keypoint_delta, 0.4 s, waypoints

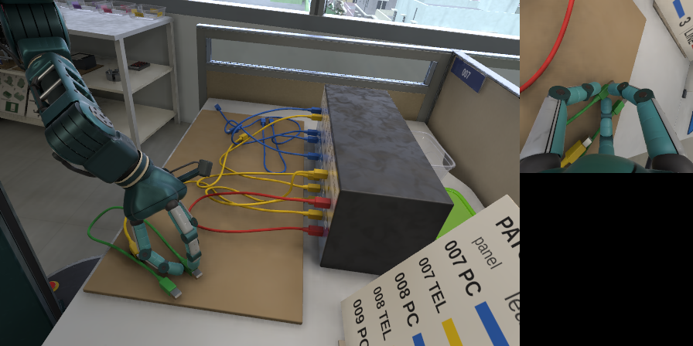R -86 414 343, 49 76 -42, -27 -33 -91, 16, tips 0 -18 151, 10 6 152, -16 9 152. Base. Camera 442, 4 57 82, 100 -7 0

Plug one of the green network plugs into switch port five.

R499505501499498495502501503t500499502i496498500m503498501 B500500500
